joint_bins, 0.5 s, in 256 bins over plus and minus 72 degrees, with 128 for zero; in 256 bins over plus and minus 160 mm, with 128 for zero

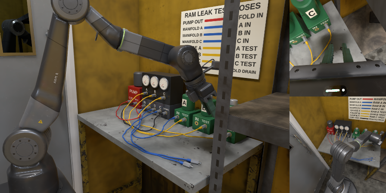R joints 21 27 79 -1 42 2, 595 -285 152, 48 -21 -85, -39 -92 0, 22. Torso joints 325. Base. Camera -31 -711 376, 59 77 -23, 79 -61 0

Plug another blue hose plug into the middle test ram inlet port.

125 118 155 93 120 190 50 128 128 128 128
